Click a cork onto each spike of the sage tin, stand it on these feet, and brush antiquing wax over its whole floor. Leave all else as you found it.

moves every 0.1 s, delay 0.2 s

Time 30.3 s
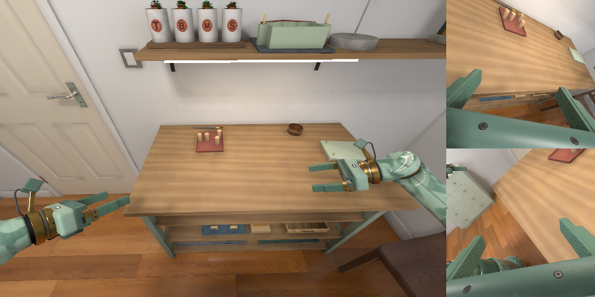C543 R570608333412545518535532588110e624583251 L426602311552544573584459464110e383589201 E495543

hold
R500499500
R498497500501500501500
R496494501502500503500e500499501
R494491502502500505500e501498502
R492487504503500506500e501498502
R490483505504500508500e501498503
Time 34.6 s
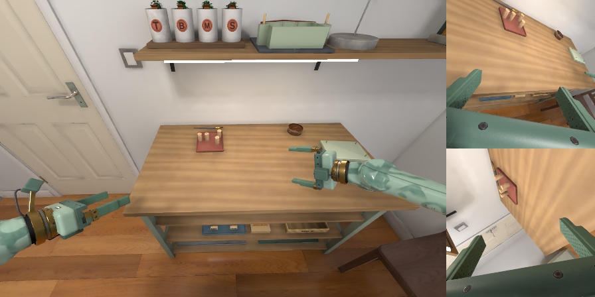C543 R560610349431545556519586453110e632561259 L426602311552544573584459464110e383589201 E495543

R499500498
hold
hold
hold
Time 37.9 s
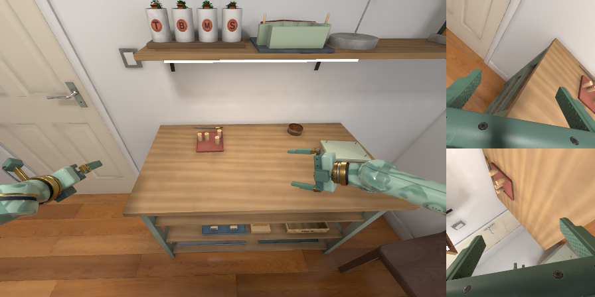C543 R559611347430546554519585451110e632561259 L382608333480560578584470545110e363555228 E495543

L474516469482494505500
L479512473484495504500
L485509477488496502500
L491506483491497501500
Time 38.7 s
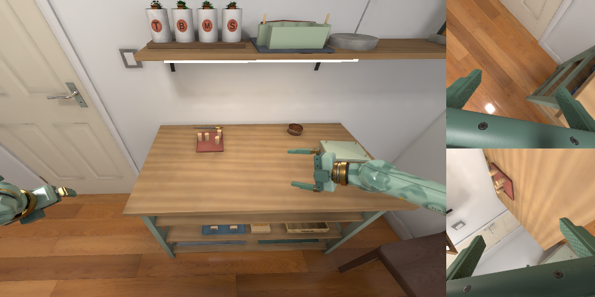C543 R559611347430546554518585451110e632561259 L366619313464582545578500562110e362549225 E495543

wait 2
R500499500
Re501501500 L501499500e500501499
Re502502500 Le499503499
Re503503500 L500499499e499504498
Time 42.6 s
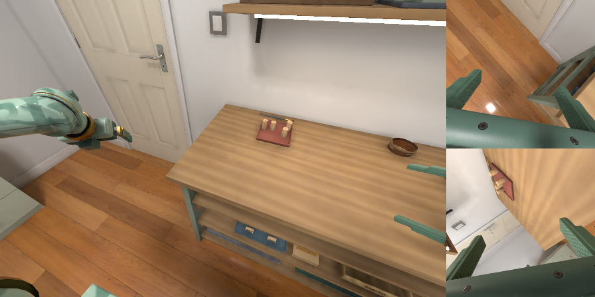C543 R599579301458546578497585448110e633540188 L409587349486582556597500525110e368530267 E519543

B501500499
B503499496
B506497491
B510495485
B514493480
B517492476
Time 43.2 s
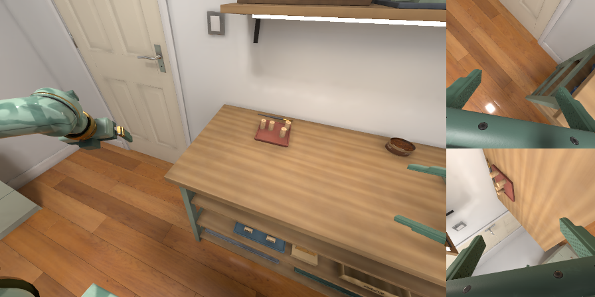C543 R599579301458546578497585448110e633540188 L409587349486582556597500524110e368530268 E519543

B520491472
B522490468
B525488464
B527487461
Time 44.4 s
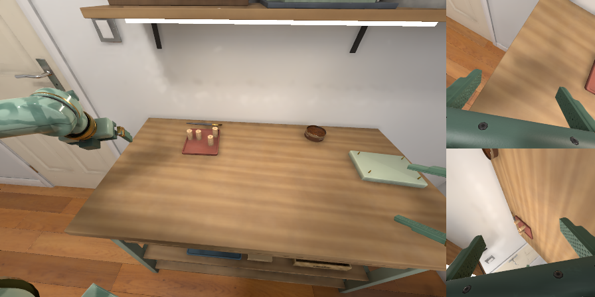C543 R599579301458546578497585448110e633540188 L409587349486582555597500525110e368530267 E519543

B529486459
B527487462
B524489465
B521490469
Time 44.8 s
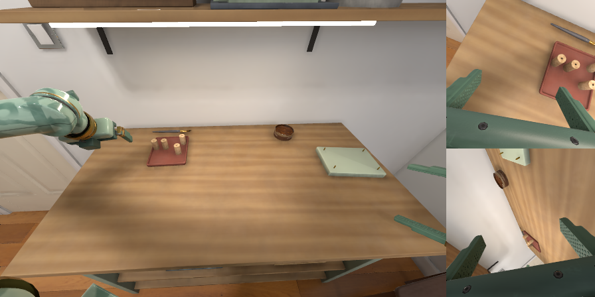C543 R599579301458546578497585448110e633540187 L409587349486582555597500525110e369530270 E519543

B519491473
B516492477
B513494482
B509496487
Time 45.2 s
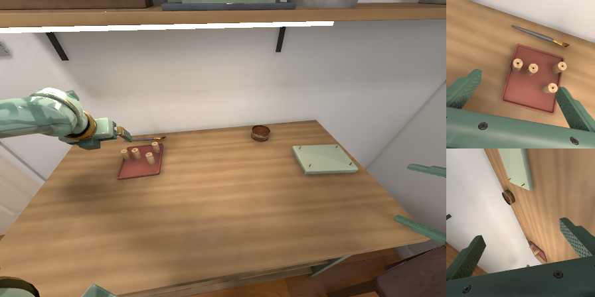C543 R599579301458546578497585448110e633540188 L409587349486582555597500525110e368530268 E519543

B505498492
hold
hold
L500500500500500500460
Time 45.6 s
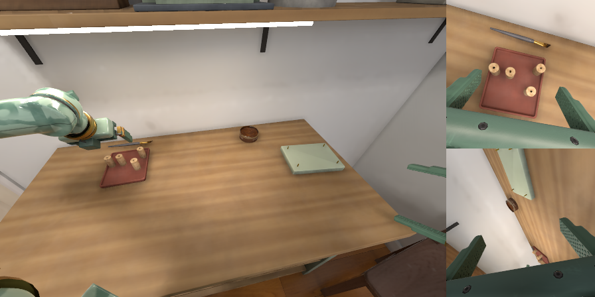C543 R599579301458546578497585448110e633540188 L409587349486582555597500525110e367530267 E519543

L504504500502500500460
L509510500504501501460
L515519501506501502472
L519524502508501502500
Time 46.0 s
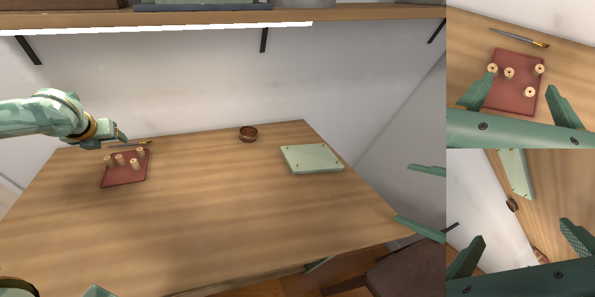C543 R599579301458546578497585448110e633540188 L410588350486581556597500525070e368530268 E519543

L517522501507502501500
L512514500505502500500
L506506499503501500500
hold
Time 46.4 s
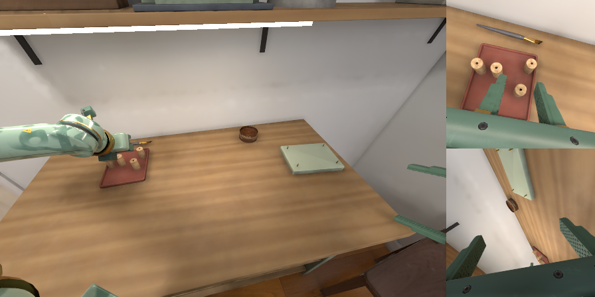C543 R599579301458546578497585448110e633540188 L416596350485575564597500523042e369537273 E519543

hold
L499507500
L499515502
L499525503
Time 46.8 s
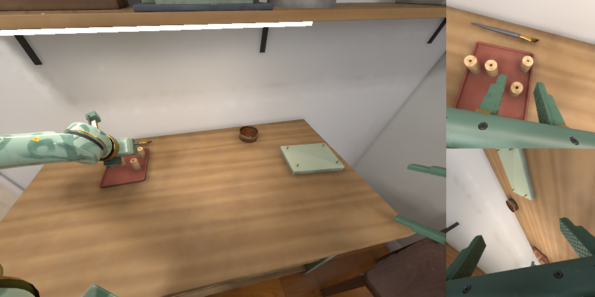C543 R599579301458546578497585448110e633540188 L418598350486574566598500522042e369538274 E519543

L500530504
L499529504
L499524504
L499519504500500501500
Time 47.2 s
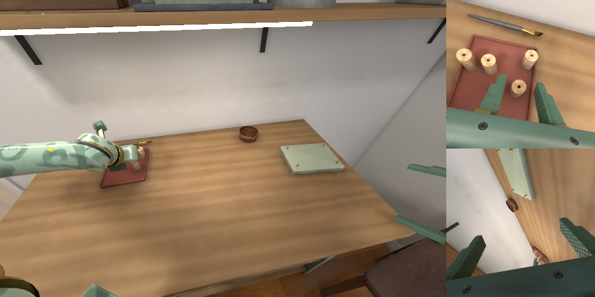C543 R599579301458546578497585448110e633540188 L418608352485574566598500522042e370543276 E519543

L499515503
L499508501
L500502500
hold
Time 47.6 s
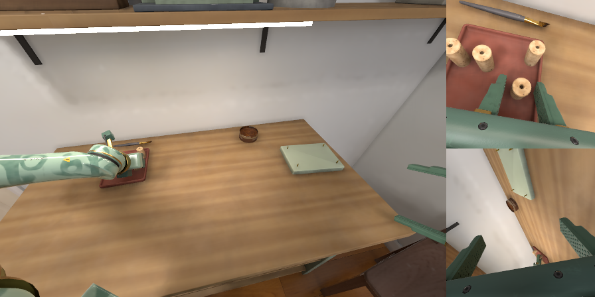C543 R599579301458546578497585448110e633540188 L417617354485574566598501522042e372549278 E519543

L500500500500500500460
L500500500500500500460
L500499500500500500470
hold
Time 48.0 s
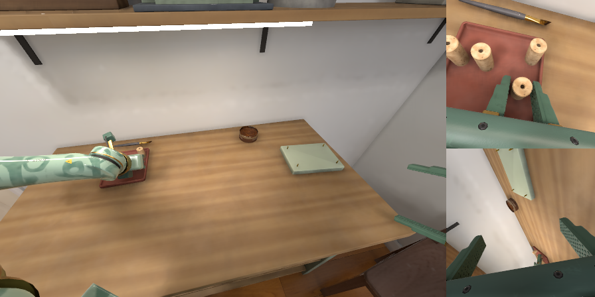C543 R599579301458546578497585448110e633540188 L417617354485574566598501522022e372549278 E519543

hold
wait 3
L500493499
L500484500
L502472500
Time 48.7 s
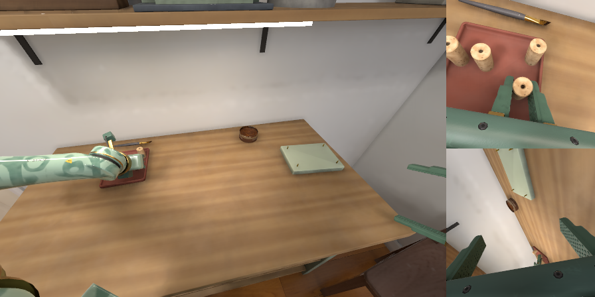C543 R599579301458546578497585448110e633540188 L417617354485574566598501522022e372549278 E519543

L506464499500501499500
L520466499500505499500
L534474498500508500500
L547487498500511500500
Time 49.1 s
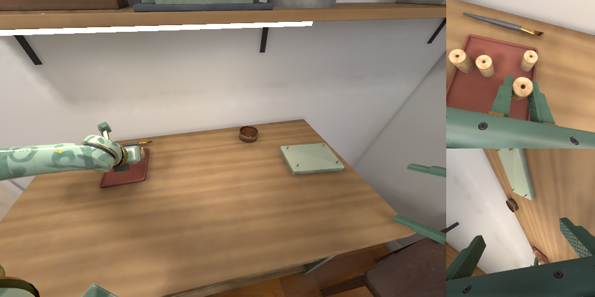C543 R599579301458546578497585448110e633540188 L419605354486574566598500520023e371544277 E519543

L554495497500512500500
L556499496500513500500
L556500496500513500500e525530526
L556500496500513500500
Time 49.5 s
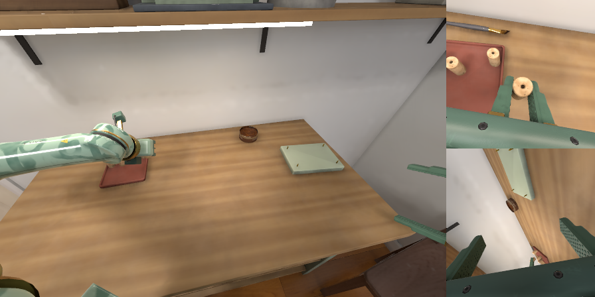C543 R599579301458546578497585448110e633540188 L437600353495574567600500507022e375553283 E519543

L557500496500513499500
L556500496500513499500
L556500495500514500500
L556499495501514500500
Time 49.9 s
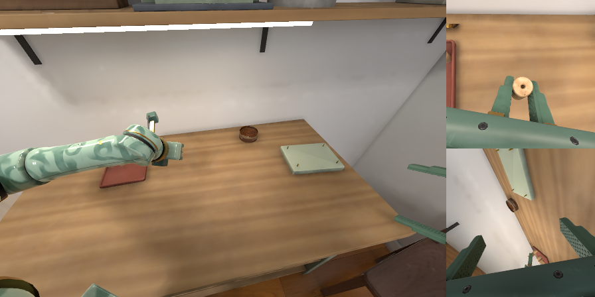C543 R599579301458546578497585448110e633540188 L461600351508574567599500488022e387565294 E519543

L556500495500513499500
L556499495500513499500
L556499494500513500500
L556499494500513500500
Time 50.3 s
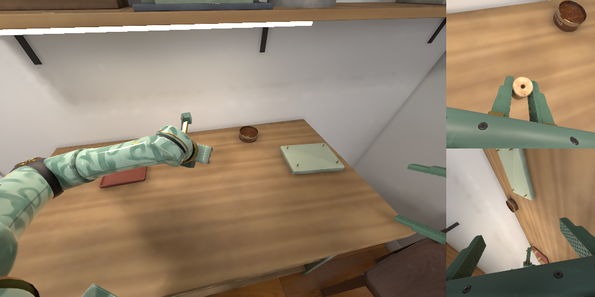C543 R599579301458546578497585448110e633540188 L484600350521574564595500468022e403574304 E519543

L555500494500513499500
L555500495500513499500
L555500494500513499500
L555499494500514499500
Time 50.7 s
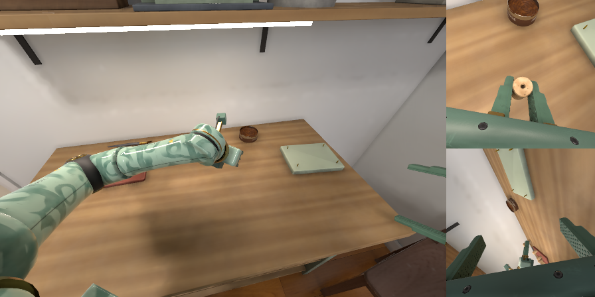C543 R599579301458546578497585448110e633540188 L511600348534574558586501449022e425578311 E519543

L555499494500514499500
L555500495500513499500
L554502495500512499500e541499498
L549508495500510499500
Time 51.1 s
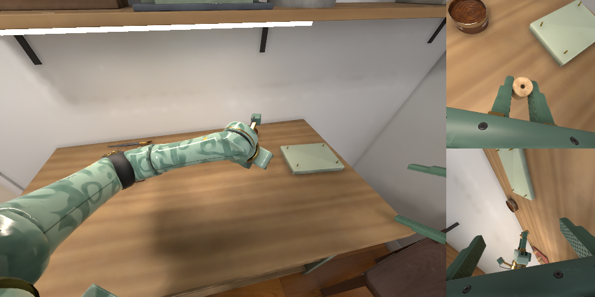C543 R599579301458546578497585448110e633540188 L532600346543574551576500435022e439577313 E519543

L542513495501507499500
L530514497
L517512499
L506507500
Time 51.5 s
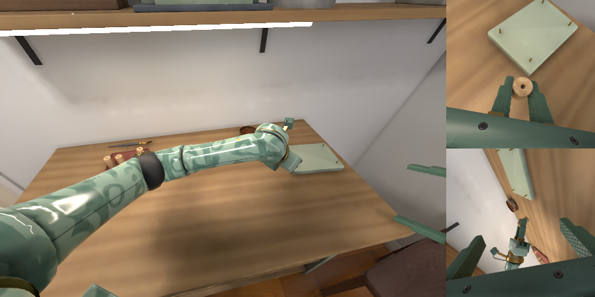C543 R599579301458546578497585448110e633540188 L554603344551574544565501424022e456577312 E519543

hold
L499500500
hold
L501500501
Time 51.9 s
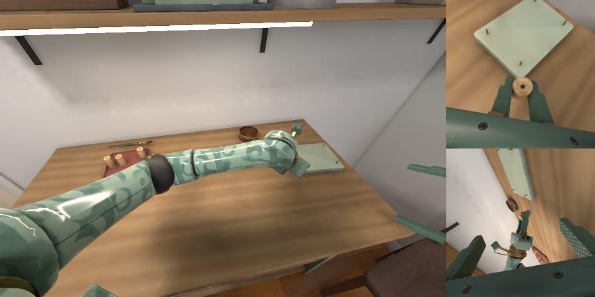C543 R599579301458546578497585448110e633540188 L558607344551574544565500424022e460578311 E519543

L505500505
L511501510
L517502515
L520502518
L519503518
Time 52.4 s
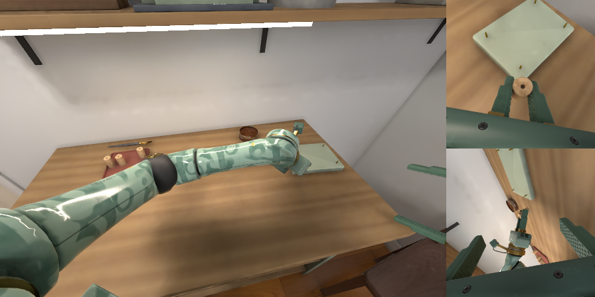C543 R599579301458546578497585448110e633540188 L561607347551574544565500424022e462577311 E519543

L516505515
L509508509
L503510503
L500513500
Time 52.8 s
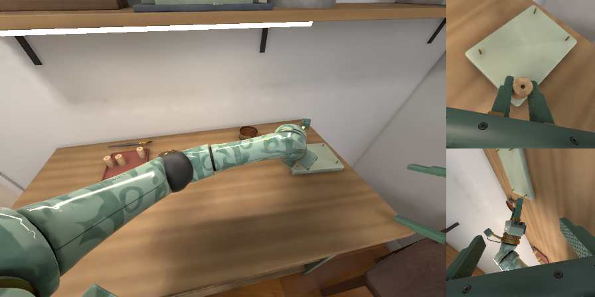C543 R599579301458546578497585448110e633540188 L569609354551574544565500424022e473573309 E519543

L500513499
L500512499
L499512500
L499513500
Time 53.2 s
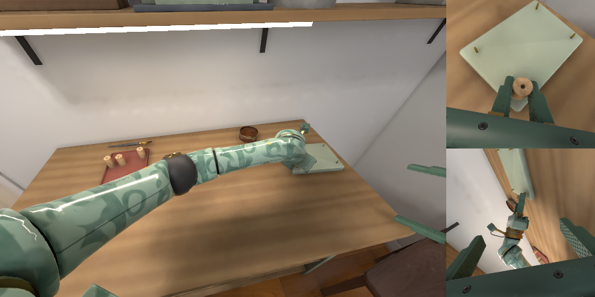C543 R599579301458546578497585448110e633540188 L570614355552573545565500424022e473575308 E519543

hold
hold
hold
L500507500
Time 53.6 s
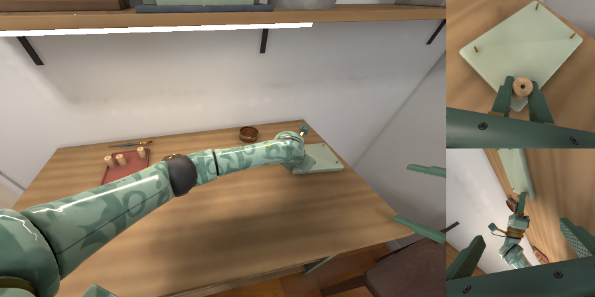C543 R599579301458546578497585448110e633540189 L570614355552573545565500424022e473575308 E519543

L500502500
L500497500
L500493500
L500492500500500500500
hold
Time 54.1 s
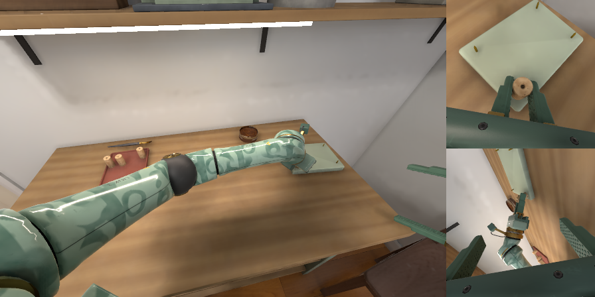C543 R599579301458546578497585448110e633540188 L570614355551574544565500424022e473574308 E519543

hold
hold
L493495498
L485492497
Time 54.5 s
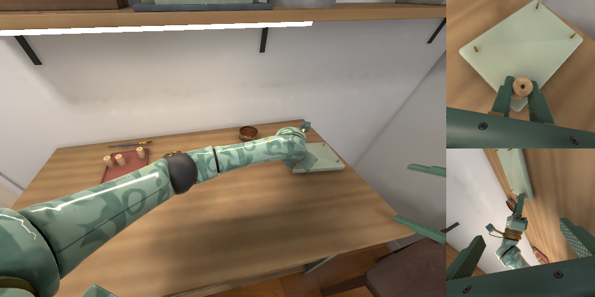C543 R599579301458546578497585448110e633540188 L570612355551574544565500424022e473573308 E519543

L474493495500499499500
L464495494500498499500
L458498493
L455499492500498500500
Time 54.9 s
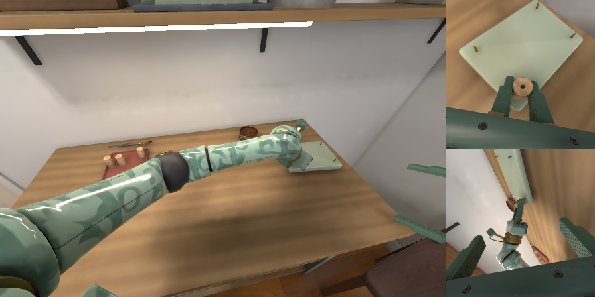C543 R599579301458546578497585448110e633540188 L562610353551574544566500425022e462576311 E519543

L454500492500498500500
L455499492500498500500
L455500492500498500500e457508497
L454499492500498500500
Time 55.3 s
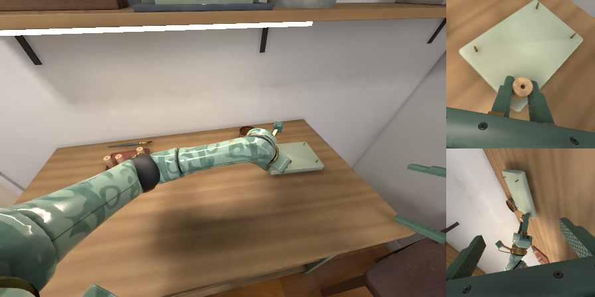C543 R599579301458546578497585448110e633540188 L543610350550574546568500427022e443580312 E519543

L454499492500498500500
L455499492500498500500
L454500492501497500500
L454500493
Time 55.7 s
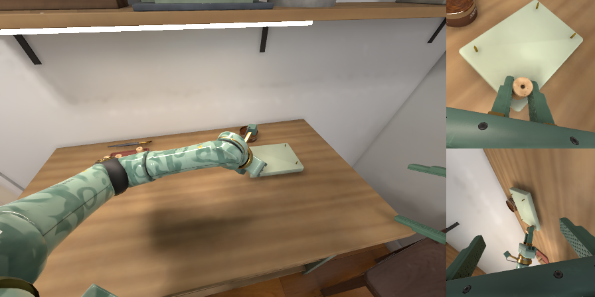C543 R599579301458546578497585448110e633540188 L526609346548574547570500428022e429581310 E519543

L454499493500498499500
L455499492500498499500
L456499492500498500500
L459500492500498500500
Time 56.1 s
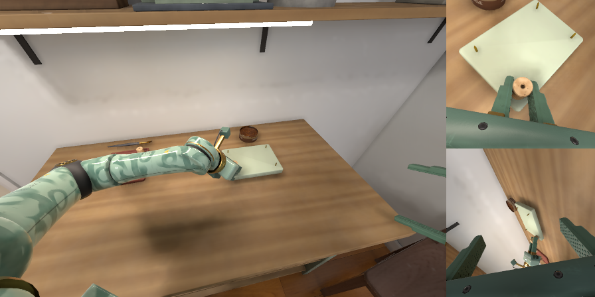C543 R599579301458546578497585448110e633540188 L507609343547574548572500430022e411578305 E519543

L468503494
L478507496500499500500
L487509498
L492509498
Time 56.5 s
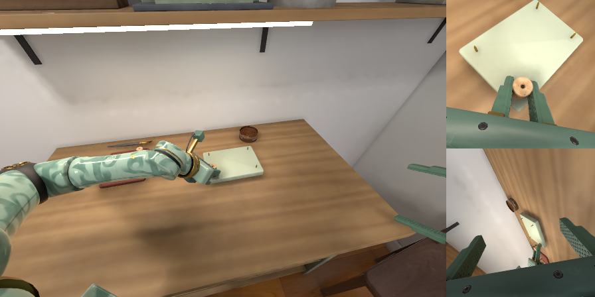C543 R599579301458546578497585448110e633540188 L490610340546574549574500432022e394572297 E519543

L496505499
L498501499501500499500
hold
hold
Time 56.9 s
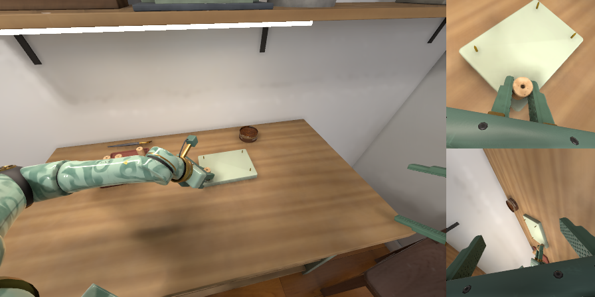C543 R599579301458546578497585448110e633540188 L487613339545574550574500433022e392572296 E519543

L500499500
hold
L501499500
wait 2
L500499500
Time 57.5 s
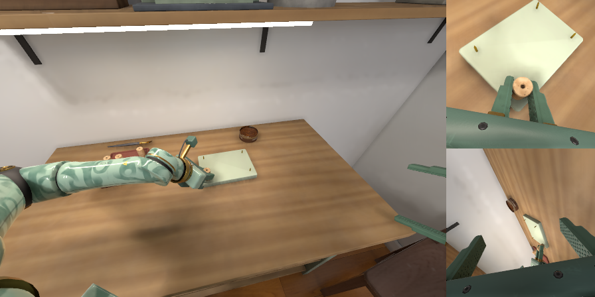C543 R599579301458546578497585448110e633540188 L487613339546574550574500433022e392572295 E519543

hold
hold
L500499500500500500520
hold
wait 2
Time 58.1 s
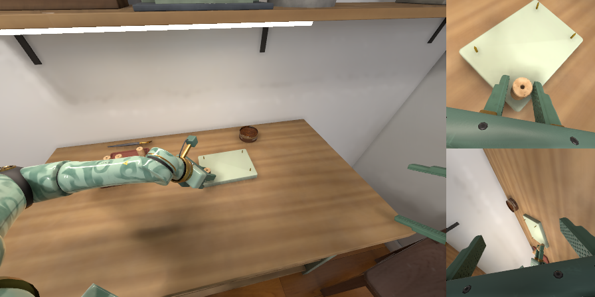C543 R599579301458546578497585448110e633540188 L487613340546574550574500433042e392572296 E519543

L499496500
L500488500
L499477500500499500500
L497467501500498500500
L488466505500495500500
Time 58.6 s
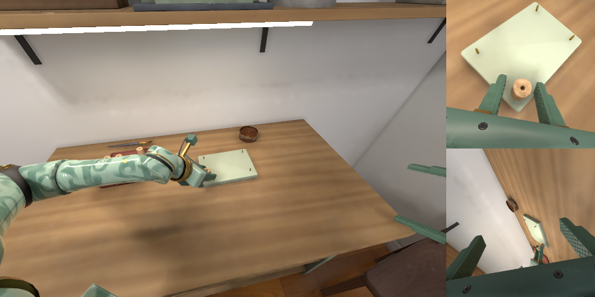C543 R599579301458546578497585448110e633540188 L487611340546574550574500433042e392571296 E519543

L475474510500489500500
L465485515500484500500
L459493517500482500500
L457498518499481500500
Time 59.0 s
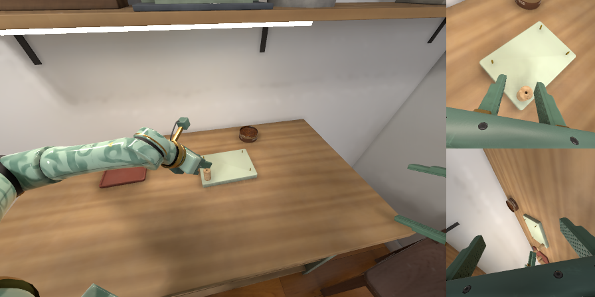C543 R599579301458546578497585448110e633540188 L480598342539574555581500442042e387563296 E519543

L457500517499480501500
L457500517500480501500
L456500517500480501500
L456500517500480501500
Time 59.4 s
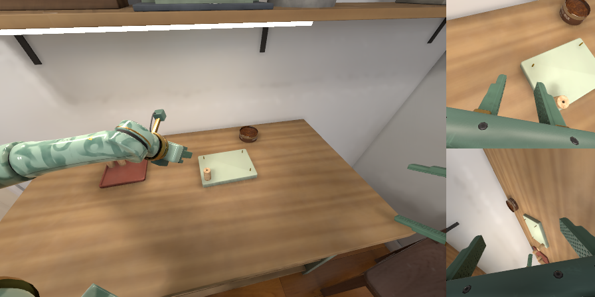C543 R599579301458546578497585448110e633540188 L462597350522574563594499467042e381557290 E519543

L456500516500480500500
L455500516500481500500
L454501516500481501500
L454506517500483501500
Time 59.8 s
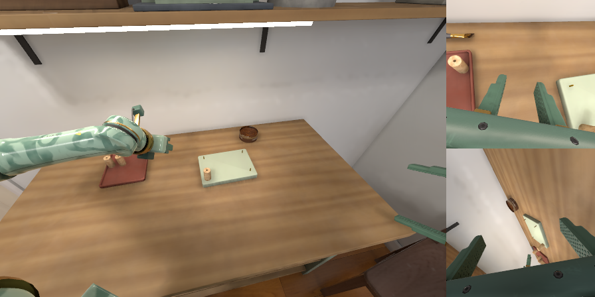C543 R599579301458546578497585448110e633540188 L445597356506574566600500492042e378554287 E519543

L454513517500487501500
L461516514500492500500
L473514509500496500500
L486509504
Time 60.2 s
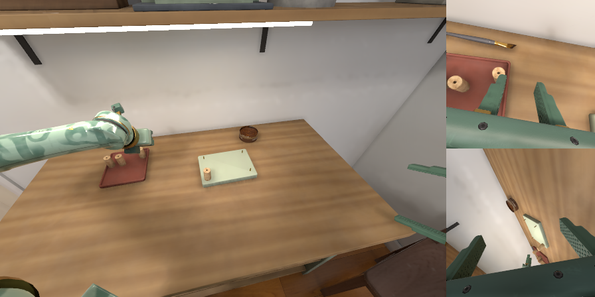C543 R599579301458546578497585448110e633540188 L426600363489575566599500516042e375550284 E519543

L495503501
L499500500
hold
hold
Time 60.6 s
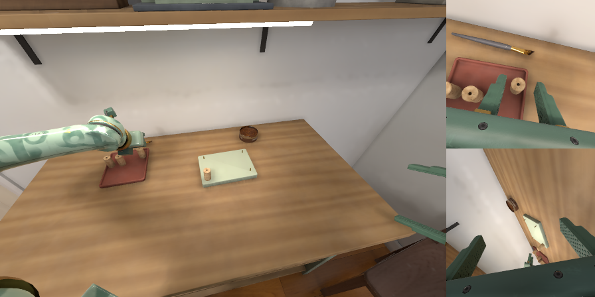C543 R599579301458546578497585448110e633540188 L418604366487575565598500520042e373549282 E519543

L500507502
L499515504501500500500
L498521505
L498523505
L499521505
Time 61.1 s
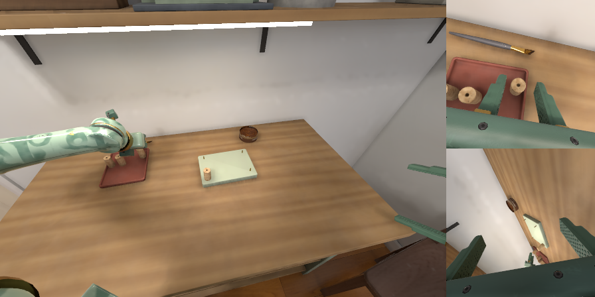C543 R599579301458546578497585448110e633540188 L418607367487574565598500520042e374551282 E519543

L499516504
L500509502
hold
hold
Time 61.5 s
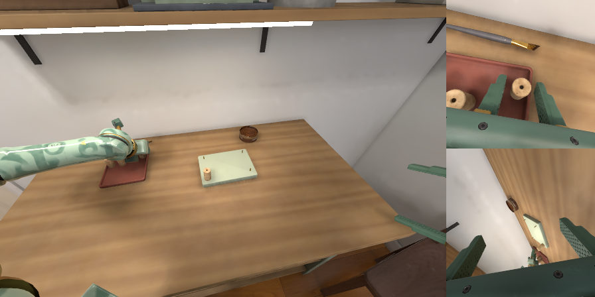C543 R599579301458546578497585448110e633540188 L417616369487574566598500520042e376555284 E519543

L500499499500500500460
L500499499500500500460
L500499500500500500460
L500500500500500500490
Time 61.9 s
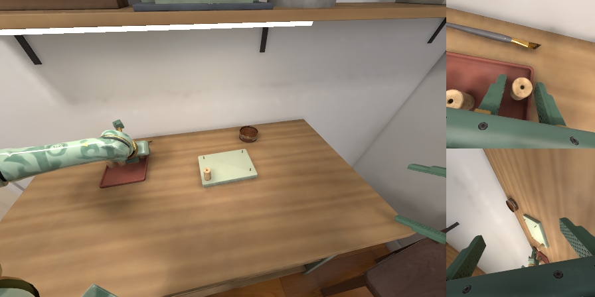C543 R599579301458546578497585448110e633540188 L417617369487574566598500520022e376555284 E519543

L500500500500500500490
L500500499500500500490
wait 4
L500499500
hold
hold
hold
L500492500
L500482500
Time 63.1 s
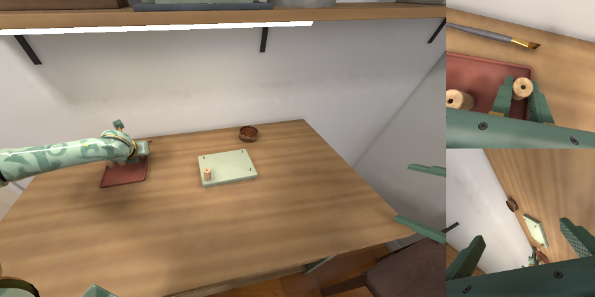C543 R599579301458546578497585448110e633540188 L417617369487574566598500520022e376555284 E519543

L501469500
L504461500500501500500
L518463498500504500500
L533470498500508500500
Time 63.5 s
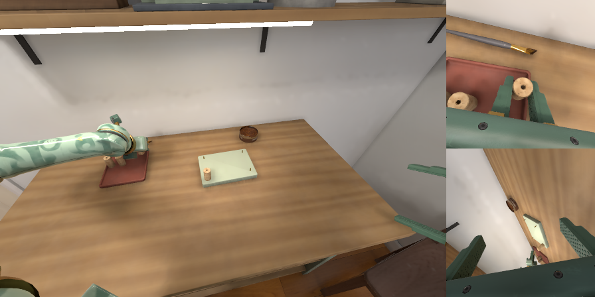C543 R599579301458546578497585448110e633540188 L418608369487574566598500519022e375551283 E519543

L547483497500511500500
L556494496500513500500
L559499496500514500500
L559500495500515500500
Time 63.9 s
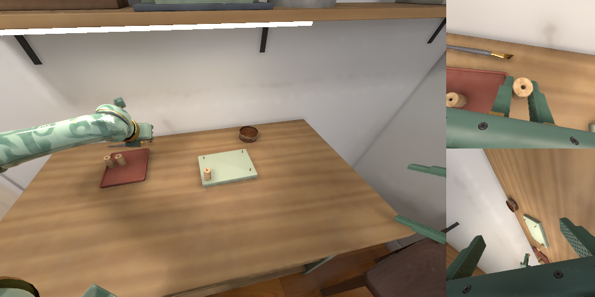C543 R599579301458546578497585448110e633540188 L430598369494574567600500509022e377553287 E519543

L559500495500515500500
L559500495500514499500
L559499495500514499500
L559500494500515500500
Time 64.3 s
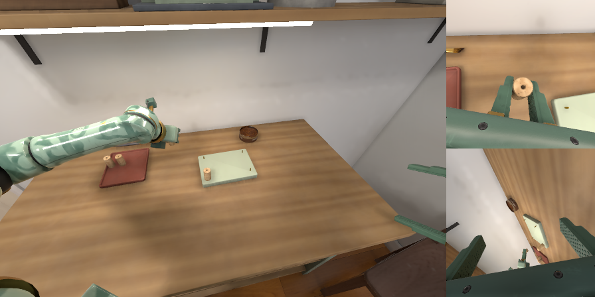C543 R599579301458546578497585448110e633540188 L458598367509574566599501485022e391565299 E519543

L559499494500514500500
L559500494500514499500
L559500494500514499500
L557502494501514500500
